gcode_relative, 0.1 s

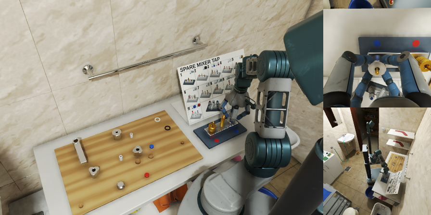R 148 -481 82, 0 0 -100, 98 22 0, 37, tips 0 -28 157, 28 0 157, 0 28 157, -28 0 157. Base. Camera 55 463 916, 34 -66 -67, -88 -47 2

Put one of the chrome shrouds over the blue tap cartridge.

G91 G1 X0.0 Y-0.1 Z-1.5 A0.0 B0.0 C0.0 S22.3
